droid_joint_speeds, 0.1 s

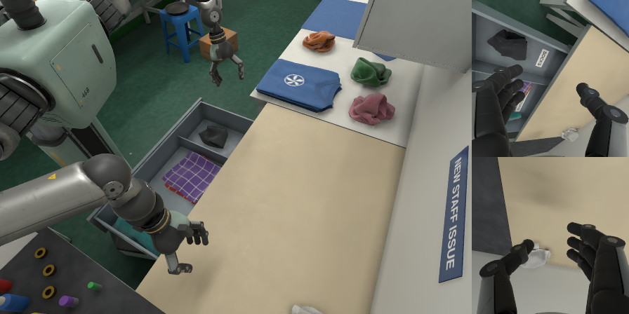R joints 122 70 -120 119 -76 -9 48, 516 -401 959, 33 -11 -94, 4 99 -10, 50, tips 0 -34 145, 23 33 147, 0 33 147, -23 33 147. L joints 122 70 -121 125 -65 3 -34, 482 294 952, 25 -20 -95, 97 5 25, 80, tips 0 49 145, 23 -48 147, 0 -48 147, -23 -48 147. Torso joints 696. Base. Camera 678 -547 1592, -13 57 -81, 99 17 -4

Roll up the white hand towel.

[-0.11, -0.03, 0.05, -0.21, 0.06, -0.04, 0.52, 0.60, 0.000, 0.000, 0.000, 0.000, 0.000, 0.000, 0.000, 0.000, 0.000, 0.000, 0.000, 0.000, 0.00, 0.00, 0.00, 0.00, 0.00, 0.00, 0.00, 0.36, 0.000, 0.000, 0.000, 0.000, 0.000, 0.000, 0.000, 0.000, 0.000, 0.000, 0.000, 0.000, 0.000, 0.000, 0.000, 0.00]
